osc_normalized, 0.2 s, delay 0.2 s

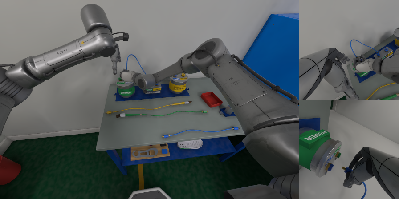R 840 53 208, 98 -1 -20, 1 100 0, 1, tips 18 40 121, 18 67 123, 7 48 68, -11 47 60. L 686 87 350, 0 0 -100, -100 0 0, 104, tips 9 10 133, 25 -112 135, 6 -113 135, -11 -113 131. Base. Camera 138 -9 641, 69 -9 -71, -13 -99 0

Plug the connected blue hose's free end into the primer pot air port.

[0.029, 0.001, -0.015, -0.003, -0.007, 0.001, 1.00, 0.000, 0.000, 0.000, 0.000, 0.000, 0.000, 0.000, 0.000, 0.000, 0.000, 0.000, 0.000, 0.000, 0.000, 0.000, 0.000, 0.000, 0.000, -1.00, 0.000, 0.000, 0.000, 0.000, 0.000, 0.000, 0.000, 0.000, 0.000, 0.000, 0.000, 0.000, 0.000, 0.000, 0.000]
